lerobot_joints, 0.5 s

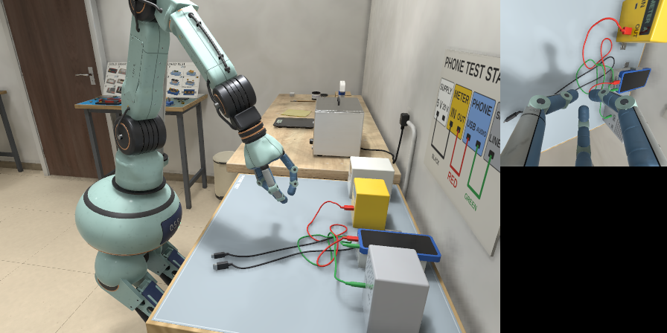R joints 29 3 121 37 28 -30, 426 -176 133, 44 0 -90, 79 -46 39, 20, tips 0 -18 147, 15 9 147, -16 10 147. Torso joints 214. Base. Camera 510 -870 489, -21 90 -38, 97 22 -2
{"j1.pos": 28.8, "j2.pos": 2.8, "j3.pos": 121.1, "j4.pos": 36.8, "j5.pos": 28.1, "j6.pos": -29.7, "grip.pos": 14, "thumb_x.pos": 0.0, "thumb_y.pos": -18.1, "thumb_z.pos": 146.8, "index_x.pos": 15.4, "index_y.pos": 8.7, "index_z.pos": 146.7, "middle_x.pos": -16.3, "middle_y.pos": 9.6, "middle_z.pos": 146.8, "t1.pos": 214.0, "forward.pos": 0.0, "left.pos": 0.0, "turn_left.pos": 0.0}

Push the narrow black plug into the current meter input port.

{"j1.pos": 27.2, "j2.pos": 4.4, "j3.pos": 115.9, "j4.pos": 7.2, "j5.pos": 37.3, "j6.pos": -29.3, "grip.pos": 14, "thumb_x.pos": 0.0, "thumb_y.pos": -18.1, "thumb_z.pos": 146.9, "index_x.pos": 15.6, "index_y.pos": 8.8, "index_z.pos": 147.1, "middle_x.pos": -15.8, "middle_y.pos": 10.1, "middle_z.pos": 146.2, "t1.pos": 214.0, "forward.pos": 0.0, "left.pos": 0.0, "turn_left.pos": 0.0}
